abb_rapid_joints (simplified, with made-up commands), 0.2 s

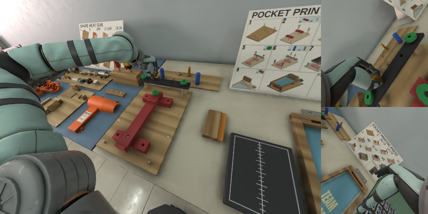R joints 107 91 -62 106 124 -88 51, 539 -273 1085, 0 0 -100, 94 34 0, 81, tips 13 -10 103, 18 89 104, 3 90 105. L joints 127 104 -114 112 91 -55 55, 553 400 954, 8 5 -100, -100 0 -8, 5, tips 13 -30 104, 20 -48 105, 5 -47 105. Torso joints 145. Base. Head 36 35. Camera 197 51 1254, 49 49 -72, 57 -81 -15
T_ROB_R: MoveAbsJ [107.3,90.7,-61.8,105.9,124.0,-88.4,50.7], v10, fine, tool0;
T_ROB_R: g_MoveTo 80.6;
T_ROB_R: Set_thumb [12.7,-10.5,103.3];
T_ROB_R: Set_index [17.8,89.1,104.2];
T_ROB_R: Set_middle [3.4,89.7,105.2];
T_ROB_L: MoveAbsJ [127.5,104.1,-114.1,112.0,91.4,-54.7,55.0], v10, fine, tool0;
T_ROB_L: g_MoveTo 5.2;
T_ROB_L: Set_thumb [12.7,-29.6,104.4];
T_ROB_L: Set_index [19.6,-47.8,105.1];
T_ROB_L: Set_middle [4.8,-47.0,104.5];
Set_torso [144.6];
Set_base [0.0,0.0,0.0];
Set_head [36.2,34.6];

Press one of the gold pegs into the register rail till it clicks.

T_ROB_R: MoveAbsJ [107.4,90.4,-61.8,105.6,124.0,-88.7,50.8], v10, fine, tool0;
T_ROB_R: Set_thumb [12.6,-10.3,103.3];
T_ROB_R: Set_index [17.8,89.0,104.3];
T_ROB_R: Set_middle [3.4,89.6,105.3];
T_ROB_L: MoveAbsJ [126.6,103.6,-114.6,111.8,90.5,-53.5,55.1], v30, fine, tool0;
T_ROB_L: g_MoveTo 0.0;
T_ROB_L: Set_thumb [14.6,-45.9,98.2];
T_ROB_L: Set_index [18.2,-39.8,102.0];
T_ROB_L: Set_middle [4.7,-40.1,101.2];
Set_base [0.1,0.1,0.0];
